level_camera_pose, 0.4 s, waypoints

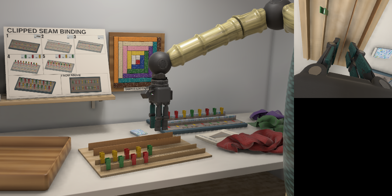R 50 323 1175, 0 100 1, -43 0 90, 28. Base. Camera 1200, 0 19 98, 100 -2 0
R512581544500600501457500590028 B500500500

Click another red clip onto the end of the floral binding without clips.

R487585511500600500455500589028
